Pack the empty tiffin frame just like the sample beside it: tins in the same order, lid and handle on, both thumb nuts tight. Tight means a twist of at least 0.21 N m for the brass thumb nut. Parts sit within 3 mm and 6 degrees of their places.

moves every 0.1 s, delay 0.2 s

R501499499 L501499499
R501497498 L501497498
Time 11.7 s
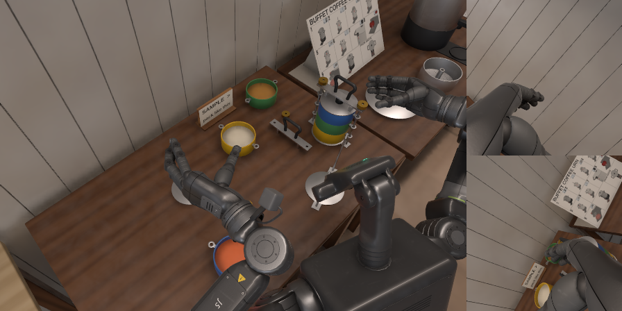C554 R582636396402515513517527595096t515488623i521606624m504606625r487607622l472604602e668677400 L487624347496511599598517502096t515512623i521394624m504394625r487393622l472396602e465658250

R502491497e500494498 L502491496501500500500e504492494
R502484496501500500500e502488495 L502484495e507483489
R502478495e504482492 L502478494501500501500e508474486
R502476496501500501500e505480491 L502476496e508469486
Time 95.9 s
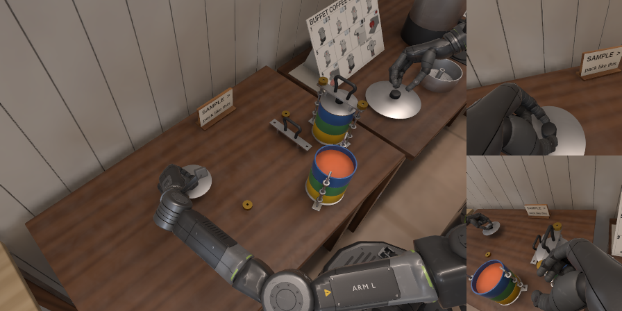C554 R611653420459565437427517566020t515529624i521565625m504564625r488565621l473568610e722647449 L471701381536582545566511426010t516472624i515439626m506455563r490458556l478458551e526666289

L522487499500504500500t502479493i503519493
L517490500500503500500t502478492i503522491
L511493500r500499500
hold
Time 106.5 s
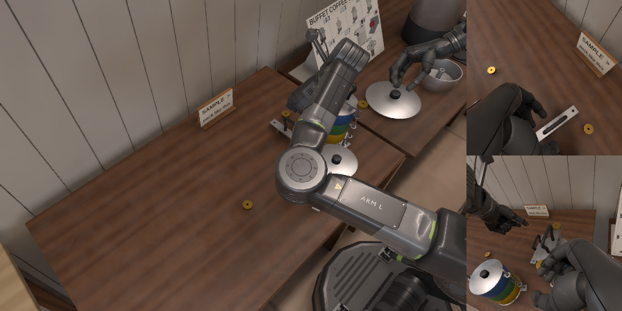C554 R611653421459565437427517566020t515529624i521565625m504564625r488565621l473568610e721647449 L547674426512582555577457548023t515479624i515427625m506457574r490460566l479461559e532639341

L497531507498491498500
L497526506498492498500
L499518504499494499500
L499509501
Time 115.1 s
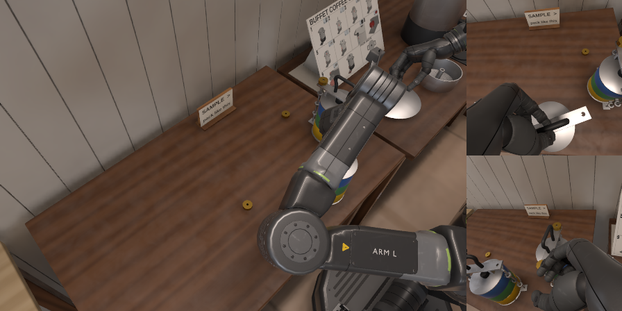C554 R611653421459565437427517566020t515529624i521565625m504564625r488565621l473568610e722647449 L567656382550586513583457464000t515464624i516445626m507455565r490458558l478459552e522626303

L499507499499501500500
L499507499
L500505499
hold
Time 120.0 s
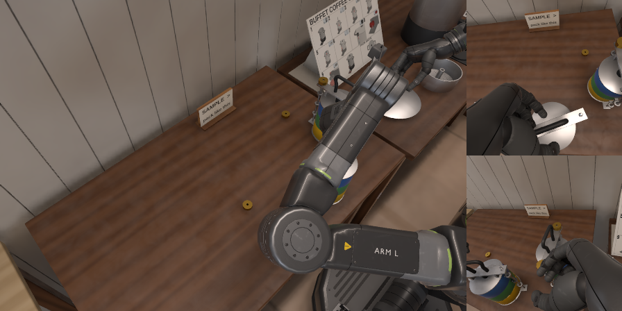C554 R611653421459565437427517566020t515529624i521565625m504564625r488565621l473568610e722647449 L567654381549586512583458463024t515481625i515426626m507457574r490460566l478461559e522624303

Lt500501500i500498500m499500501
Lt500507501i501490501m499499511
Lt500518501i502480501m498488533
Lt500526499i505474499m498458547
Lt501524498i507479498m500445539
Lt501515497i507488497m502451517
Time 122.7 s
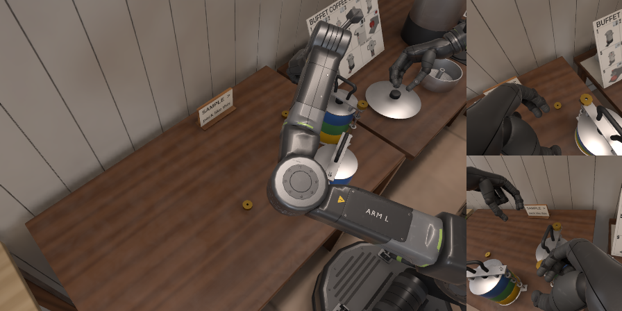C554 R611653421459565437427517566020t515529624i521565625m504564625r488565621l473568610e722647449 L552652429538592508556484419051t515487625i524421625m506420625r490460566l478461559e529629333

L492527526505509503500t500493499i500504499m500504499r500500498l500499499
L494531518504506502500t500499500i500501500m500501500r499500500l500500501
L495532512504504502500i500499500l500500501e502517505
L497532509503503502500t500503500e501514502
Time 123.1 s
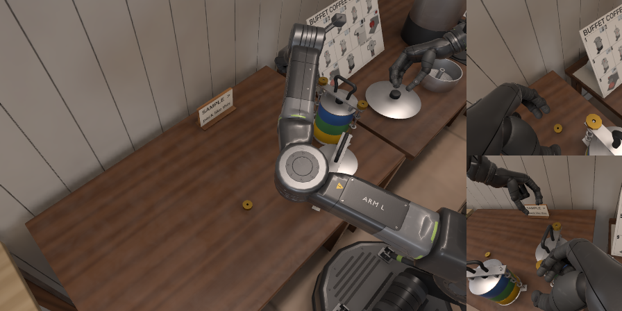C554 R611653421459565437427517566020t515529624i521565625m504564625r488565621l473568610e722647449 L548662442536593509544492410043t515482624i523424625m506423625r490460565l479461559e532637340

L497532508502502501500i500499500m500499500e502516504
L498532507501502501500
L497531507502503501500
L497532507502503501500
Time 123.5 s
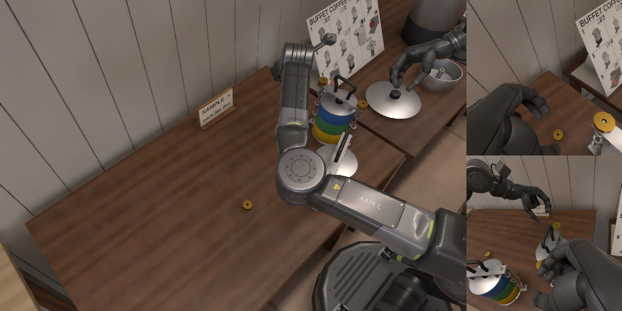C554 R611653421459565437427517566020t515529624i521565625m504564625r488565621l473568610e721648449 L546676447534593510540495408046t515484624i524422625m506423625r490460566l479461560e533643342

L497532507502502501500
L498531507501502501500
L498531507501503501500
L497532508502503501500
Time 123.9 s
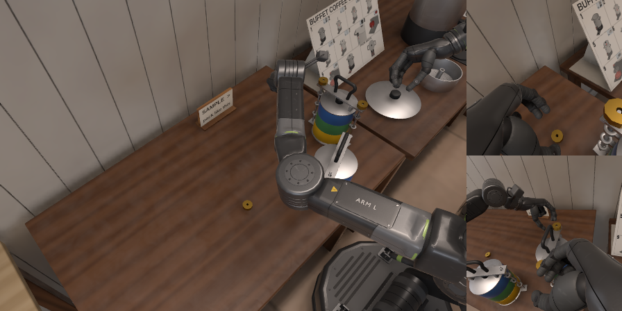C554 R611653421459565437427517566020t515529624i521565625m504564625r488565621l473568610e721648449 L545690450533594511536498407047t515484624i524422625m506422625r490460566l479461560e535651344

L497531507502502501500
L498525506501502501500e509510507
L498518504
L499509501501501500500
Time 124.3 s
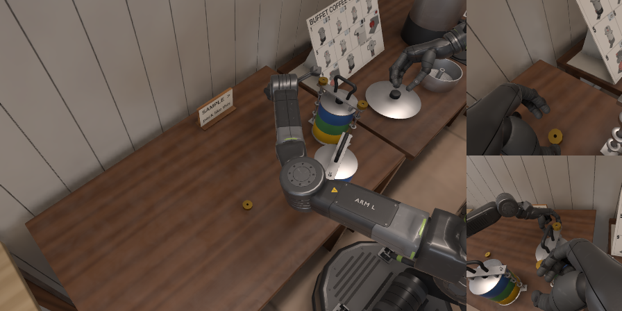C554 R611653421459565437427517566020t515529624i521565625m504564625r488565621l473568610e721647449 L544703454533594511533500405047t515484624i524422625m506422625r490460566l479461560e539658347

L500503499501500500500
hold
hold
hold
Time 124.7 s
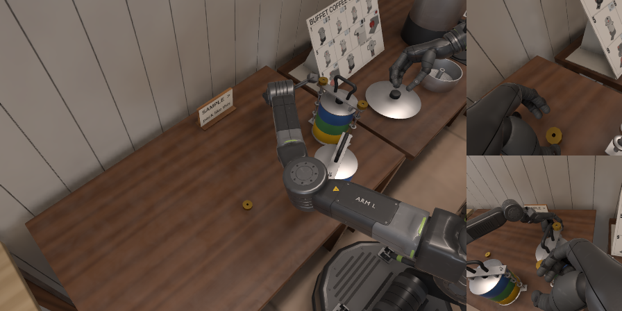C554 R611653421459565437427517566020t515529624i521565625m504564625r488565621l473568610e721647449 L544707455533594511531500405047t515484624i524422625m506422625r490460566l479461560e540659348

hold
hold
L500498498
L500497498
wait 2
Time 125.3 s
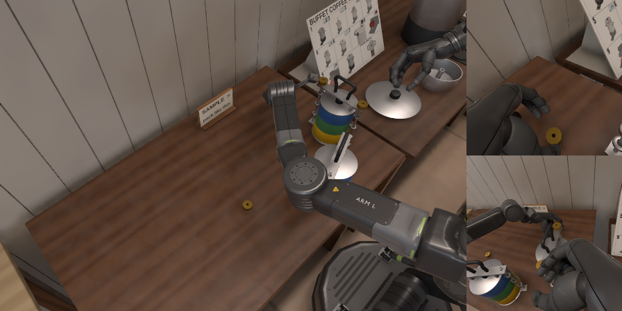C554 R611653421459565437427517566020t515529624i521565625m504564625r488565621l473568610e721647449 L544707455532594511532500405047t515484624i524422625m506422625r490460566l479461560e539659348

hold
L500506499
L500513499
L500517499
L500514500
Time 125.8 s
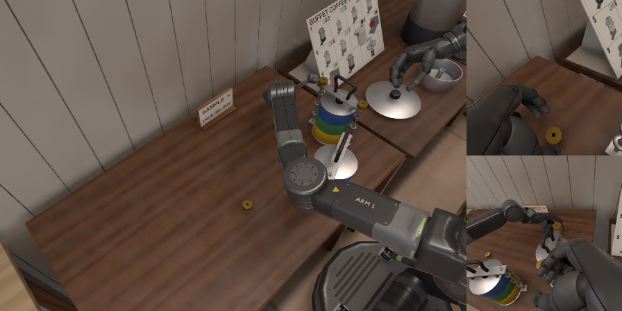C554 R611653421459565437427517566020t515529624i521565625m504564625r488565621l473568610e721647449 L543710455532594511532500405047t515484624i524422625m506422625r490460566l479461560e540660348

L500512499
L501510499
L500506498
L500501499500500500500
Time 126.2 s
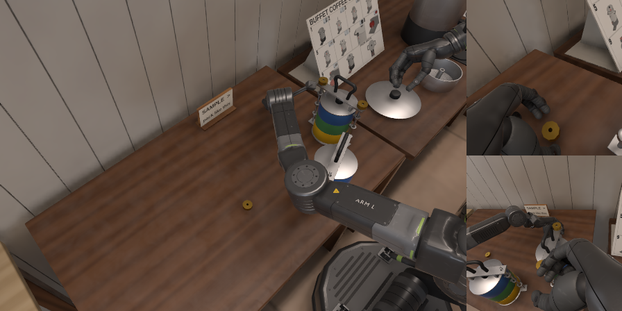C554 R611653421459565437427517566020t515529624i521565625m504564625r488565621l473568610e721647449 L543715455532594511532500405047t515484624i524422625m506422625r490460566l479461560e542663348

hold
hold
Lt500497500i500502500m500502500
Lt500495500i500505500m500504500
Lt500495500
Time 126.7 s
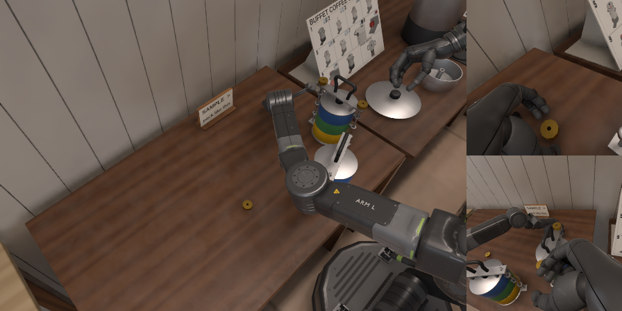C554 R611653421459565437427517566020t515529624i521565625m504564625r488565621l473568610e721647449 L543716455532594511532500405046t515484624i524423625m506423625r490460566l479461560e542664349

Lt500496500i500505500m500504500
Lt500496500i500504500m500504500
Li500504500m500504500
Lt500496500i500504500m500504500
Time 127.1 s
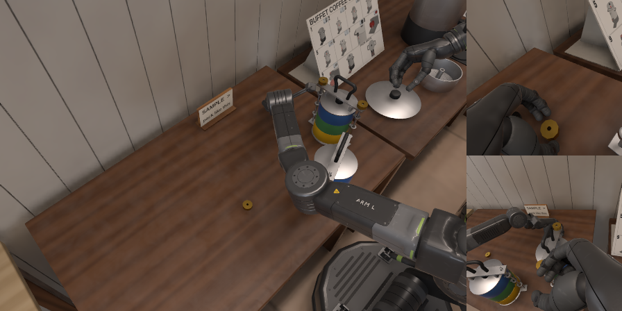C554 R611653421459565437427517566020t515529624i521565625m504564625r488565621l473568610e721647449 L543716455532594511532500405035t515478624i524429625m506427625r490460566l479461560e542664349

Lt500496500i500504500m500504500
Lt500496500i500504500m500504500
Lt500496500i500504500m500504500
Lt500501500i500502500m500504501
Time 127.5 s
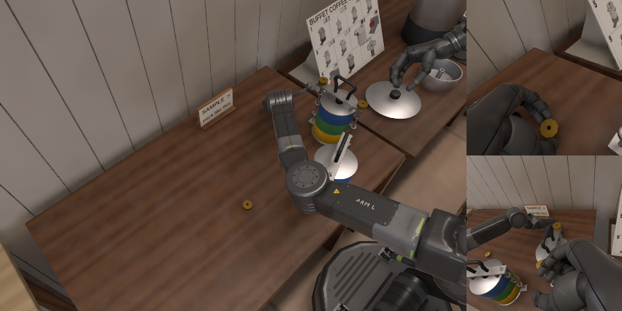C554 R611653421459565437427517566020t515529624i521565625m504564625r488565621l473568610e721647449 L543716455532594511531500405027t515474624i524433625m506432625r490460566l479461560e542664349

Lt500501500i500499500m500504501
Li500499500m500504501
Lm500505500
Lm500506500
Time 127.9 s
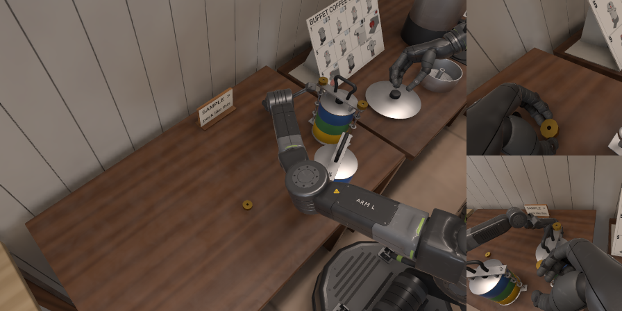C554 R611653421459565437427517566020t515529624i521565625m504564625r488565621l473568610e721647449 L543716455532594511532500405026t515475625i524433626m506436626r490460566l479461560e542664349

Lt500495499i500502499m500502499
Lt501490498i500504499m500502498r500500498l500500498
Lt501486497i499506499m499504498r500500497l501500497
Lt501489498i499504499
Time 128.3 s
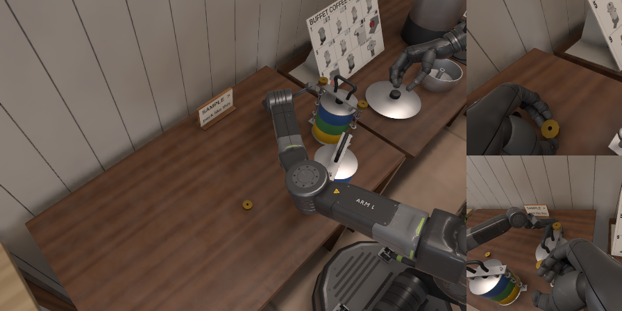C554 R611653421459565437427517566020t515529624i521565625m504564625r488565621l473568610e721647449 L543716455532594511532500405023t515474624i524434625m507438625r490460566l479461559e542664349

Lt500493498m500504499r500500497l501499497
Lt501492498r500500497
Lt501491498i499505499m500504498l500500498
Lt501489498i499506499m500505498r500499497l500500498
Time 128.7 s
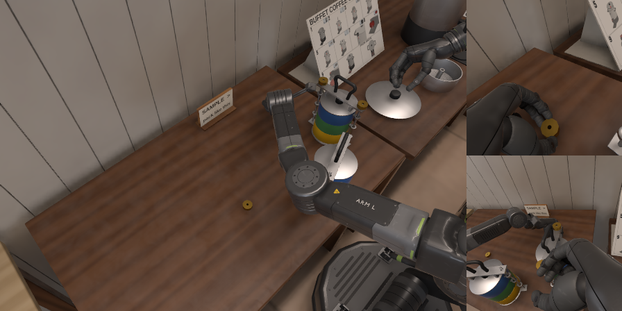C554 R611653421459565437427517566020t515529624i521565625m504564625r488565621l473568610e721647449 L543716455532594511532500405022t515473624i523435625m506438625r490460562l479460556e542664349

Ll500500498
L500497499t500493498i500504499m500503499r500499497l500499498
L500491499l500499498
L500483499r500499498
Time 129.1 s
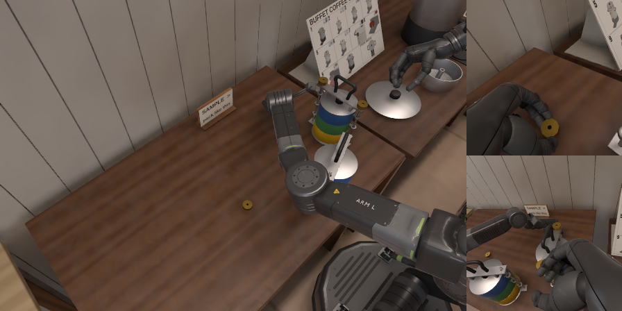C554 R611653421459565437427517566020t515529624i521565625m504564625r488565621l473568610e721647449 L543716455532594511532500405022t515473624i523435625m507438625r490459559l478460553e542664349

L500473498l500499499
L501467498
L501465497e493481498
L502467495e493481497
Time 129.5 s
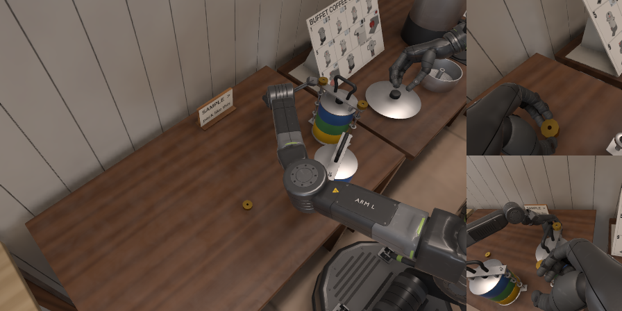C554 R611653421459565437427517566020t515529624i521565625m504564625r488565621l473568610e721647449 L543707455532594511532500405022t514473624i524435625m507438625r490458557l478459552e540659348

L503474492t502490498i499504499r500499499
L504483491t502489498i499505499m499504499
L503492493l500500499
Li499506498m500505498
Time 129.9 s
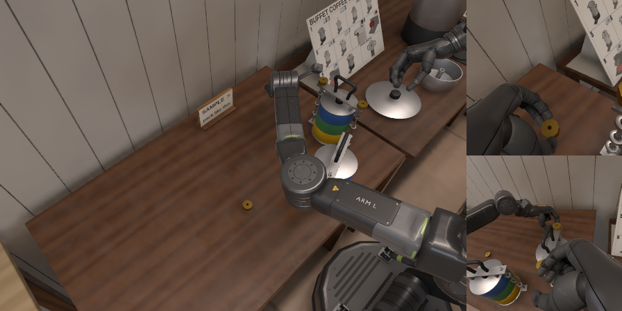C554 R611653421459565437427517566020t515529624i521565625m504564625r488565621l473568610e722647449 L545696453532594511532500405022t515473624i524435625m506438625r490457556l478458552e537654345

hold
hold
L503491494500499499500
L506481488
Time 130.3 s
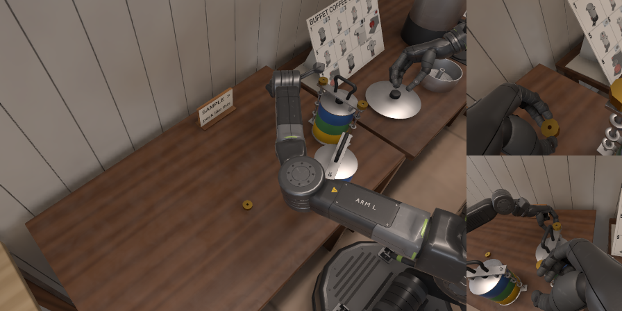C554 R611653421459565437427517566020t515529624i521565625m504564625r488565621l473568610e722647449 L545696452532594511532500405021t515473624i524435625m507438625r490457556l478458551e536653345

L509469481500499500500
L512462475500499500500
L514457471500498500500e485478479
L515456470500498500500e487476479
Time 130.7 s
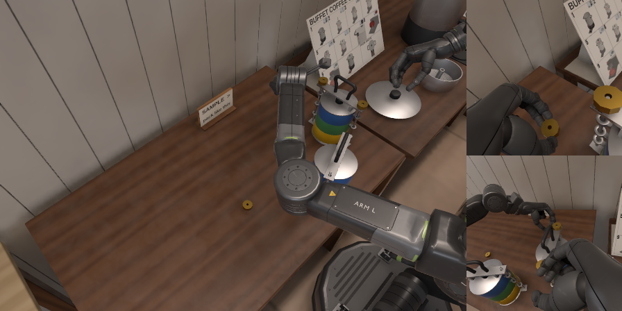C554 R611653421459565437427517566020t515529624i521565625m504564625r488565621l473568610e722647449 L549685445533594512533500406021t515473624i524435625m507438625r490457556l478458551e532649338

L516457468499498500500e489477479
L518461465499498500500e490480477
L520468460499498500500e490484474
L522475457500498499500e491487473
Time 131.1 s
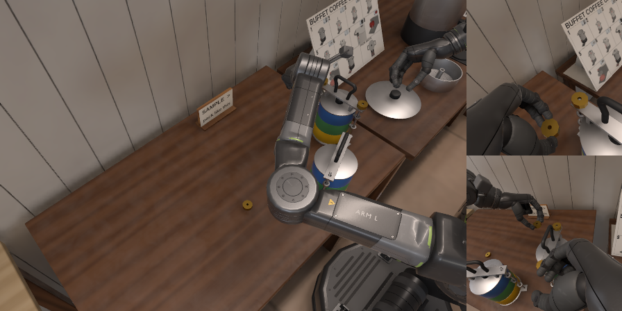C554 R611653421459565437427517566020t515529624i521565625m504564625r488565621l473568610e722647449 L555668433532594513537500407021t515473624i524435625m507438625r490457556l478458551e526640329

L524483453500497499500
L525491451499497500500
L526496451499497500500
L525499451499497499500
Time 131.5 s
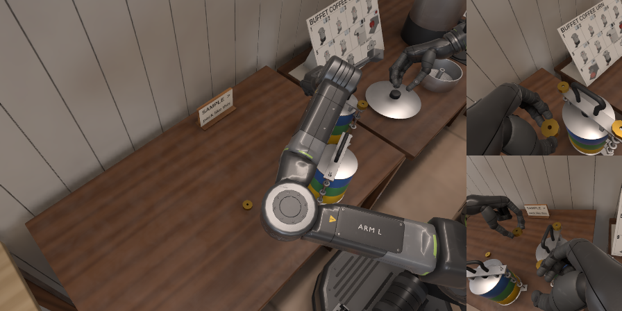C554 R611653421459565437427517566020t515529624i521565625m504564625r488565621l473568610e722647449 L565661414531594515541501409021t515473624i524435625m507438625r490457556l478458551e523636317

L521506459500498499500
L515512470
L509516483499500500500m499503499e499504490
L503516493t501491498i500505499
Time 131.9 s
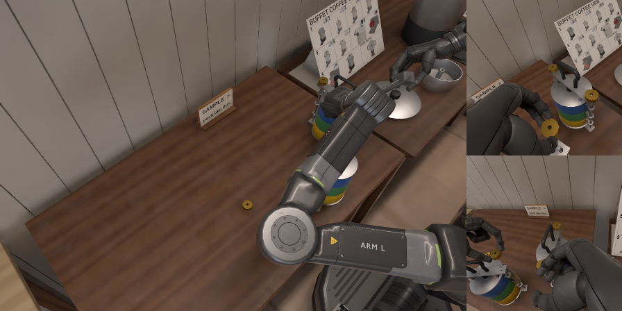C554 R611653420459565437427517566020t515529624i521565625m504564625r488565621l473568610e722647449 L574663398531594516544501410021t515473624i524435625m507438625r490457556l478458551e521637307

L501510499t501493498i500504499m500502499
hold
L500499499
Ll501500501
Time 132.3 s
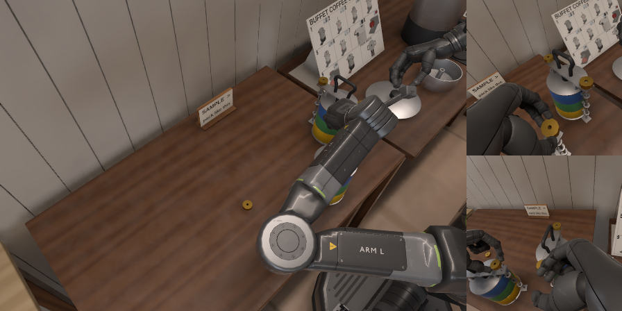C554 R611653421459565437427517566020t515529624i521565625m504564625r488565621l473568610e722647449 L575668396531594515544500410022t515473624i524435625m506438625r490457556l478458551e521638306

hold
L499501499
L499503499
L499506499
L499506499
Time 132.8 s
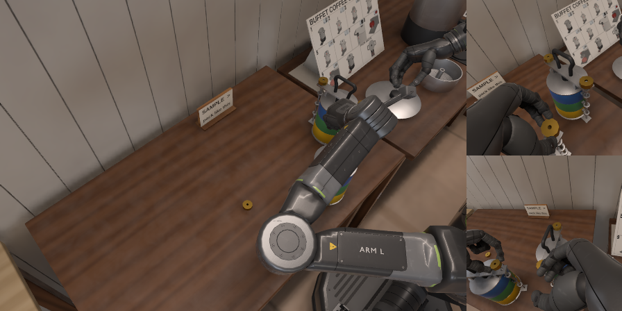C554 R611653421459565437427517566020t515529624i521565625m504564625r488565621l473568610e722647449 L574668396531594515544500410022t515473624i524435625m507438625r490457556l478458551e521638306

L500505499
hold
hold
L500499499
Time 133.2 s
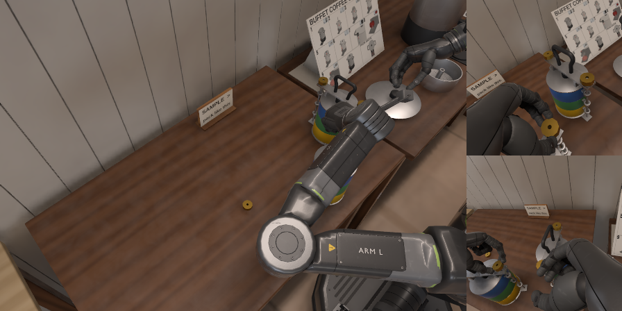C554 R611653421459565437427517566020t515529624i521565625m504564625r488565621l473568610e722647449 L574671396531594515544500410022t515473624i524434625m507438625r490457556l478458551e521640305

hold
hold
L500501499
L500503499
hold
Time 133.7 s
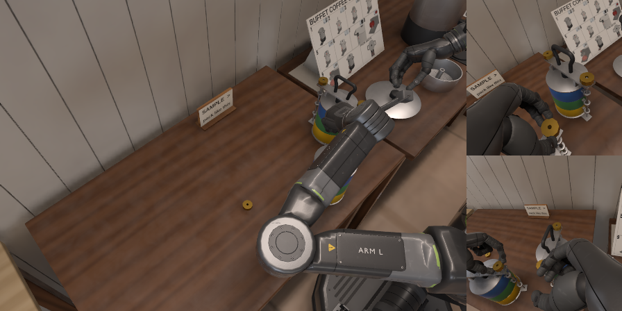C554 R611653421459565437427517566020t515529624i521565625m504564625r488565621l473568610e722647449 L574671396531594515544500410022t515473624i524434625m507438625r490457556l478458551e521640305

L500500499500499501500
hold
L500499499500500500500
hold
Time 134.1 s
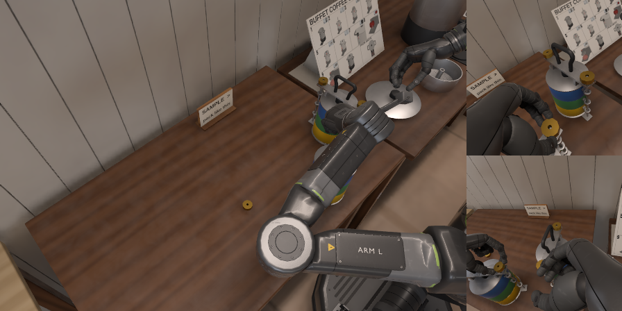C554 R611653421459565437427517566020t515529624i521565625m504564625r488565621l473568610e722647449 L574672396530594515545500410022t515473624i524434625m507438625r490457556l478458551e521640306

hold
Lt501497500i499503500m500501500
Lt499500500i500500501m500501500
Lt500501500i500499500m500499500
Lt500501500i500498500m500498500
Lt500502500i500497499m500497500
Lt500503500i500497500m500497500
Lt500506500i500494500m500490500r500501502l500501502
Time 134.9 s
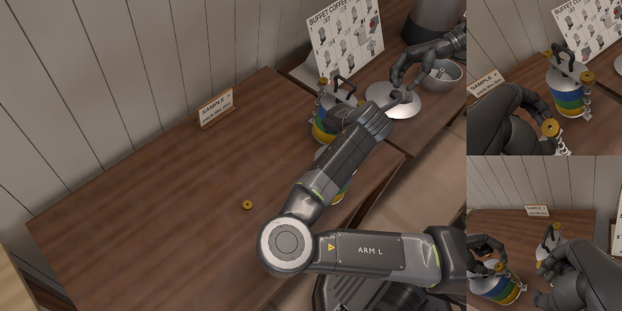C554 R611653421459565437427517566020t515529624i521565625m504564625r488565621l473568610e722647449 L574672396530594515544500410026t515475624i524432626m507436625r490457556l478458551e521640306

Lr500502506l501503503
Lr500501505l500502505
Lr500501503
Lr500500502l500500502
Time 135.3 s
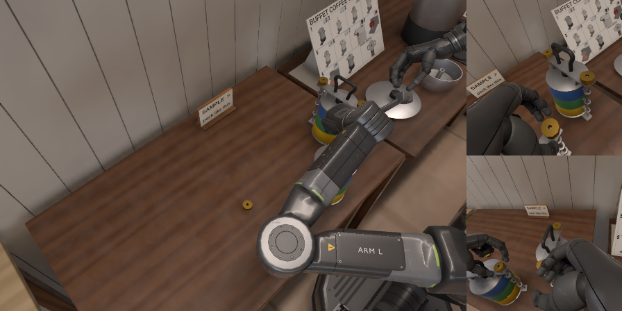C554 R611653421459565437427517566020t515529624i521565625m504564625r488565621l473568610e722647449 L574672396530594515544500410039t514480624i524427626m507426625r490459561l479461555e521640306

Lr500500502l501500502
Lr500500502
Lr500500502
Lr500500502l500500502
hold
L500494499
L500484499r500501501
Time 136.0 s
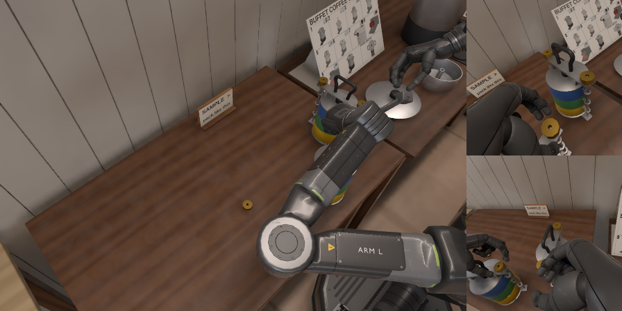C554 R611653421459565437427517566020t515529624i521565625m504564625r488565621l473568610e722647449 L574672396530594515544500410040t514481624i524426626m507426625r490459565l479461559e521640306

L500477499
L500478499
L500485499
L500493499
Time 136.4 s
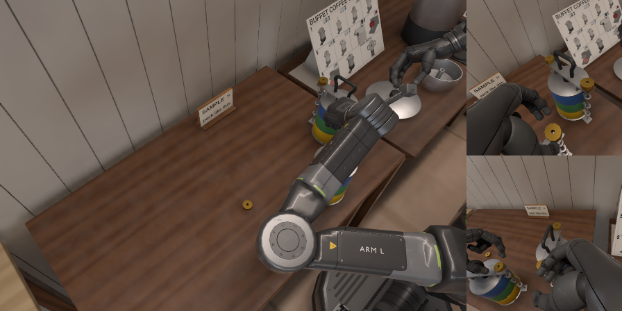C554 R611653421459565437427517566020t515529624i521565625m504564625r488565621l473568610e722647449 L574664396530594515544500410040t514481624i524426626m507426625r490460566l479461560e521637306

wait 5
L500500499
hold
hold
hold
